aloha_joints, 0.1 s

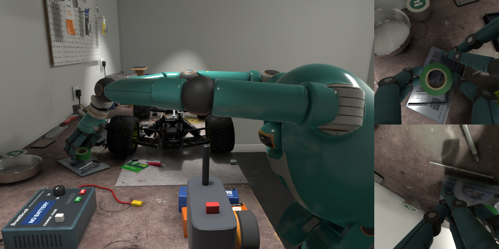R joints 117 31 -89 33 -79 49 62, 817 -75 900, 55 24 -80, -72 62 -31, 0, tips 0 23 143, 12 17 157, -12 23 158. L joints 121 25 -87 37 -86 58 -78, 770 -8 910, 47 -20 -86, -46 -89 -4, 54, tips 0 36 145, 12 -34 146, -12 -37 147. Torso joints 387. Camera 472 866 1223, -5 -97 -26, -100 5 0
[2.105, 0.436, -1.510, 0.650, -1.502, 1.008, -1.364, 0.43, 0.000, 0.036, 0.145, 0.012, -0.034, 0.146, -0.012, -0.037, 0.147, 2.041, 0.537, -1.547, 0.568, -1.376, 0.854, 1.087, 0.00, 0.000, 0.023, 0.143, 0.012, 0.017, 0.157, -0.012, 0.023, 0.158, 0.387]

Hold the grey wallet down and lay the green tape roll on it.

[2.091, 0.409, -1.501, 0.599, -1.497, 0.987, -1.417, 0.31, 0.000, 0.027, 0.143, 0.012, -0.027, 0.145, -0.012, -0.028, 0.146, 2.038, 0.532, -1.546, 0.561, -1.375, 0.854, 1.083, 0.00, 0.000, 0.038, 0.133, 0.012, 0.010, 0.155, -0.012, 0.013, 0.156, 0.387]
